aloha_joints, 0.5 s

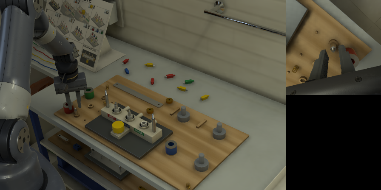R joints -40 50 88 1 42 -24, 415 298 821, 0 1 -100, -89 45 0, 23. Torso joints 500. Base. Camera -160 -925 1768, 48 66 -57, 78 -62 -7
[-0.695, 0.866, 1.543, 0.009, 0.725, -0.415, 0.21, 0.500, 0.000, 0.000, 0.000]

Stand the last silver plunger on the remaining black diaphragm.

[-0.696, 0.924, 1.537, 0.010, 0.671, -0.415, 0.21, 0.500, 0.000, 0.000, 0.000]
